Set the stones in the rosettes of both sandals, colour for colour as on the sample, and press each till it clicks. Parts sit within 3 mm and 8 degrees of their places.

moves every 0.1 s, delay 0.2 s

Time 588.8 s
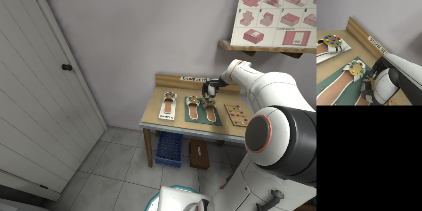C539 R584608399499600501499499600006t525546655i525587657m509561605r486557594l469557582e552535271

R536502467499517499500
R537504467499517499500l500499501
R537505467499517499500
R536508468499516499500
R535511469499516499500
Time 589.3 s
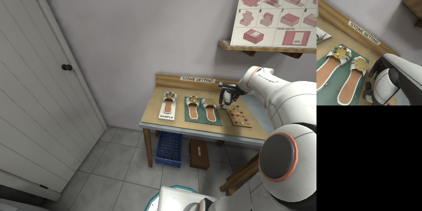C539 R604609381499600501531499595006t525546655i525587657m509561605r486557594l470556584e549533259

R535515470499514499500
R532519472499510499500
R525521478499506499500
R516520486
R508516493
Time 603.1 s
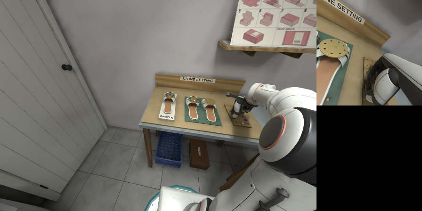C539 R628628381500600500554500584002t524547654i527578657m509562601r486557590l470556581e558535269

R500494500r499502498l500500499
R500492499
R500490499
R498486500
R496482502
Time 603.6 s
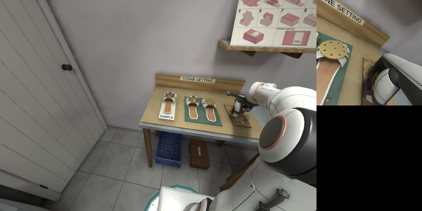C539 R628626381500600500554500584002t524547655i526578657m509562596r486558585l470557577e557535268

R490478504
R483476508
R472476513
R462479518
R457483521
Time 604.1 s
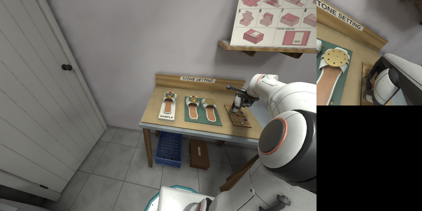C539 R624616383500600501554499584002t524547655i526578657m509562596r486559585l470557577e555535267

R456487521t501504499
R454492522500499501500i501496498m500500499r500501499
R454494522t501505498m500501498r500501498l500501499
R454498522m500501497r500501497l500501498
R454500522m500501497l500501498
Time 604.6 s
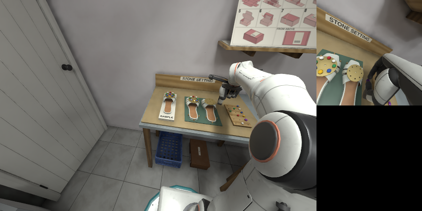C539 R601608394501600500554499584002t524547655i526578657m509562596r486559585l470557577e551534267

R454503522r500501498l501501498
R457506521500499500500m500500498
R465507517
R474508512
R485506507
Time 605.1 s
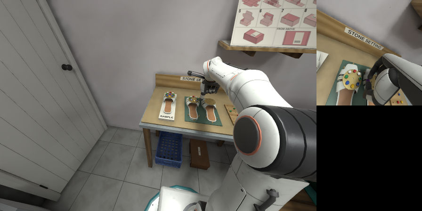C539 R576609406501600500553500585002t524547655i526578657m509563592r486560582l469559574e548536273

R492506503
R496504501t501504498i500497499m500500501l500499500
R498503500m500499502r500499502l500499502
Rm500499503
Rm500499503r500499503l501499502
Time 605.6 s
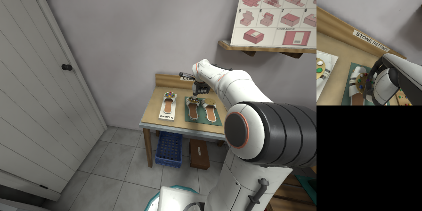C539 R568613410501600500553500585002t524547655i526578657m509563592r486560582l469559574e547537277

Rt500503499m500500503l501499502
hold
hold
hold
R501499498
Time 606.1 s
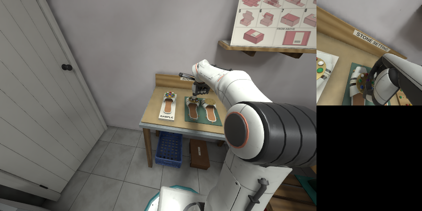C539 R567613411500600500553500585001t524548655i526578658m509562595r486559585l470557577e547537277

hold
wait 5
R499500500
R498502502
R498502501
R499502499
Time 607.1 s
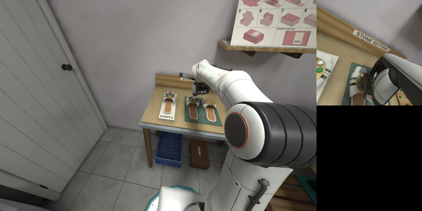C539 R567613411500600500553500585001t524548655i526578658m509562596r486559585l470557578e547537277

R500501499
R500501499
R501501498
hold
hold
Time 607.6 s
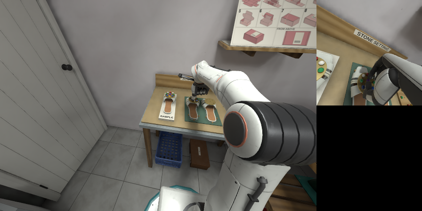C539 R567615411500600500553500585002t524547655i526578658m509562596r486559585l470557578e547537278

hold
hold
R500500499
hold
hold
hold
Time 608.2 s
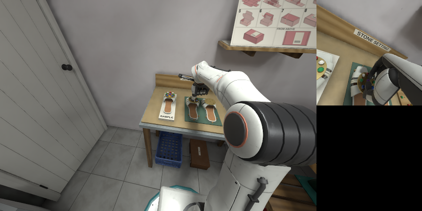C539 R567615411500600500553500585001t524547655i526578658m509562596r486559585l470557578e547537278

hold
Rt501504498
Ri501496498m500500499r500500499l500501499
Rt501505498m500501498r500501498l500501498
Rt500505498m500501497r499501497
Rm500501497l501501498
Rr500501498
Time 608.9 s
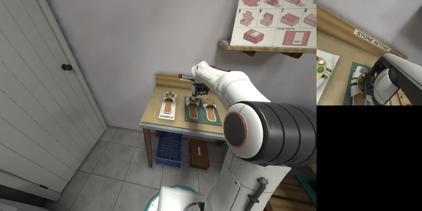C539 R567615411500600500553500585002t525547655i526578658m509563595r486559584l469558576e547537278

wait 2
Rl500500499
Rt500502499i500498499
R500499499t500499500i500501500l500500501
R500498499l500500501
R500497499t500498500i500502500
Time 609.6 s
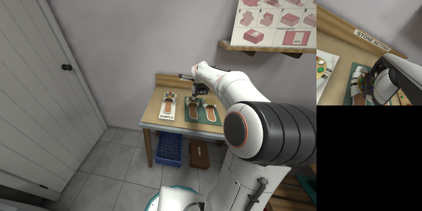C539 R567615411500600500553500585002t524547655i526578658m509563592r486560582l469559574e547537278

R500496499t500497500i500503500
R501494499t500495500i499507500m500499503r500499502l501499502
R504491498t500498500i499508499m500499507r499500504l500499502
R509489496t500501500i499506499m499499510r500497508l501497505
R516489494t500504500i499502500m499500508l501498505
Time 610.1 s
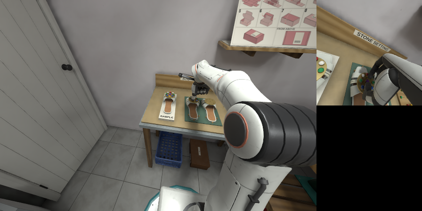C539 R567613411500600500553500585008t524543655i526584657m509563594r486560583l469558576e547537277

R522490491t500503500m500500503r500500503l501498504
R533491487i500499500m500500503r500500503l501499503
R542492485m500500503r500500503l501500503
R547495483
R548497482r500499502l500501502
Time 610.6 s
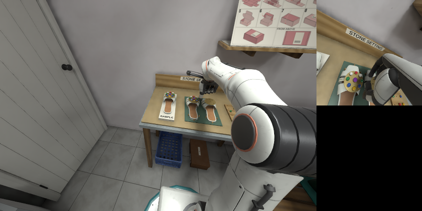C539 R580608406500600500553500585007t524546655i525588657m509562603r486558591l470555582e548536274

R550500481500501500500
R550503481l500500501
R549506482
R548509483
R546515483
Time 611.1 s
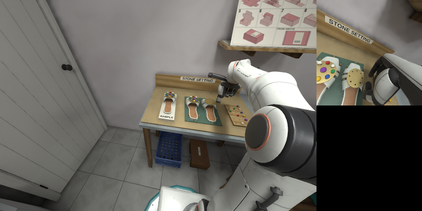C539 R607609397499600500553500585007t524547655i525588657m509562605r486557594l470555585e553535272

R543520484
R532522488
R520521492
R510518495
R504512497
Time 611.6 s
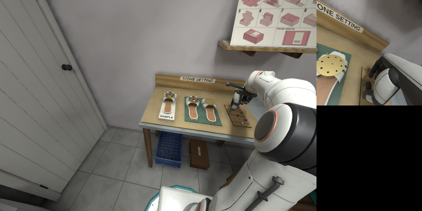C539 R628619390499600500553501585007t524547655i525588657m509562605r486557594l470555585e560537274

R501507498
R500505499
hold
hold
hold
